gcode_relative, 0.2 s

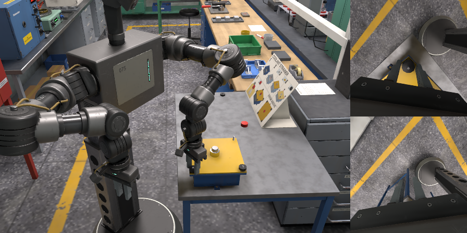R 379 -336 1072, 0 1 -100, -99 -16 0, 23. L 420 -5 961, 0 0 -100, -96 28 0, 39. Base. Camera 957 -778 1814, -53 66 -54, 79 61 -3

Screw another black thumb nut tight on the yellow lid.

T2 G91 G1 X0.2 Y-0.1 Z0.3 A0.0 B0.0 C25.6 S38.7
